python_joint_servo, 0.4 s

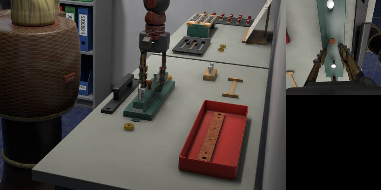R joints -1 19 37 97 0 27 -102, 545 7 57, 1 0 -100, -97 -23 0, 45. Torso joints 253. Base. Camera 1203 -1258 574, -45 82 -36, 87 49 5
arm.servo_j([-0.014, 0.337, 0.639, 1.692, -0.008, 0.463, -1.782])
arm.gripper.move(0.045)
torso.move(0.253)
base.move(0.000, 0.000, 0.000)

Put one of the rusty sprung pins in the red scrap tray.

arm.servo_j([-0.014, 0.330, 0.635, 1.694, -0.008, 0.472, -1.782])
